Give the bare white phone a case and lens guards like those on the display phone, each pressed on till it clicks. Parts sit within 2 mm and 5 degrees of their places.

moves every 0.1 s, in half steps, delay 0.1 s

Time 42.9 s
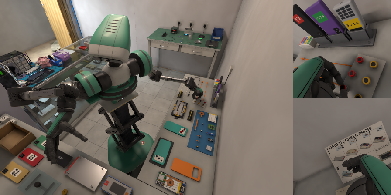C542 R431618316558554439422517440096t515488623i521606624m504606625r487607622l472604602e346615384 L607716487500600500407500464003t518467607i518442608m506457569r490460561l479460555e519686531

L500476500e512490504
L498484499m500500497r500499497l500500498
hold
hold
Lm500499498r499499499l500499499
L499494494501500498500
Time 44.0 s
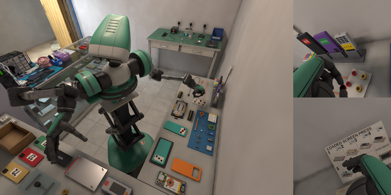C542 R431618316558554439422517440096t515488623i521606624m504606625r487607622l472604602e346615384 L604700474514599498404513476004t518467607i519442609m506455562r490458556l478458551e522685531

L469462399493536468500e502496504
L467478395494542471500
L467490392496548475500
L465496391500552483500
L464500393504554488500
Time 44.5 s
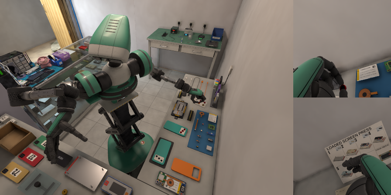C542 R431618316558554439422517440096t515488623i521606624m504606625r487607622l472604602e346615384 L597692446535593486407537510004t518467607i519442609m506455562r490458556l478458551e524684530

L462502396506554492500e539482486
L459502399507554493500
L457502405510556493500
L456500407509556491500
L453502412509556491500
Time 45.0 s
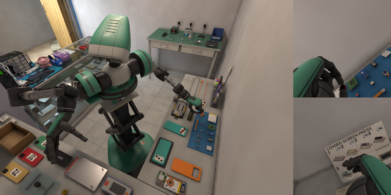C542 R431618316558554439422517440096t515488623i521606624m504606625r487607622l472604602e346615384 L587692420533591477426540553004t518467607i519442609m506455562r490458556l478458551e533680526

L449500414509554491500
L446500417507554490500
L444500417507556490500
L440502420507556490500
L437500420507554490500
